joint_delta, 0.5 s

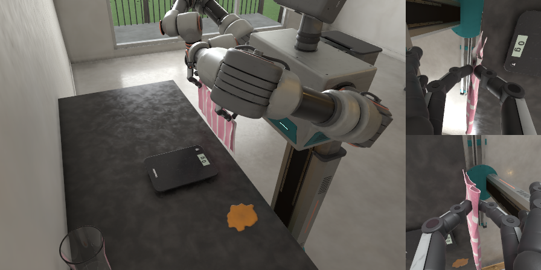R joints -23 111 33 141 -61 86 58, 245 -301 179, -21 0 -98, -98 0 21, 0, tips 0 -9 145, 23 83 143, 0 8 148, -23 78 145. L joints 116 3 -98 113 -56 72 101, 245 -54 179, -20 0 -98, 98 0 -20, 0, tips 0 10 145, 23 -77 146, 0 -8 147, -23 -78 145. Torso joints 716. Base. Camera 661 632 699, -33 -72 -60, -92 40 3

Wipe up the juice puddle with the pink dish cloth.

R501497499500499502499501t500510495i500500500m500484492r500500500 L500498500498500500500500t500490496i500500500m500515493r500500500 B500656501
